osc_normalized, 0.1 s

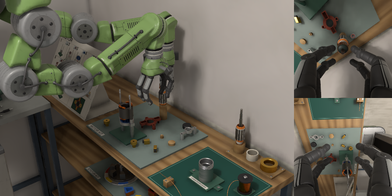R 457 -227 243, 0 0 -100, -100 -1 0, 57, tips 18 -36 146, 18 37 146, -18 37 146, -18 -37 146. L 642 -56 171, 0 0 -100, 63 78 0, 33, tips 18 25 147, 18 -25 147, -18 -25 147, -18 25 147. Base. Camera -329 -1300 927, 51 73 -46, 81 -59 -5

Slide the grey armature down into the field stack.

[0.000, 0.000, 0.000, 0.000, 0.000, 0.000, 0.09, 0.000, 0.000, 0.000, 0.000, 0.000, 0.000, 0.000, 0.000, 0.000, 0.000, 0.000, 0.000, 0.000, 0.000, -0.006, 0.000, 0.000, 0.000, 0.47, 0.000, 0.000, 0.000, 0.000, 0.000, 0.000, 0.000, 0.000, 0.000, 0.000, 0.000, 0.000, 0.000, 0.000, 0.000]
